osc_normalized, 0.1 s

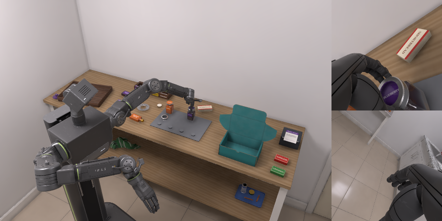R 575 -66 312, 0 0 -100, 100 0 0, 81, tips 13 -10 103, 18 89 104, 3 90 105, -11 90 102, -24 88 86. L 160 838 106, 0 0 -100, 50 -86 0, 47, tips 13 -6 105, 20 -66 105, 5 -66 105, -8 -35 47, -19 -35 43. Base. Camera 1141 -597 1348, -53 61 -59, 77 64 -2

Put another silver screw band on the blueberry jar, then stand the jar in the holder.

[0.000, 0.000, 0.000, 0.000, 0.000, 0.000, -1.00, 0.000, 0.000, 0.000, 0.000, 0.000, 0.000, 0.000, 0.000, 0.000, 0.000, 0.000, 0.000, 0.000, 0.000, 0.000, 0.004, 0.001, -0.003, 0.000, 0.002, -0.232, 0.19, 0.000, 0.000, 0.000, 0.000, 0.000, 0.000, 0.000, 0.000, 0.000, 0.000, 0.000, 0.000, 0.000, 0.000, 0.000, 0.000, 0.000, 0.000]
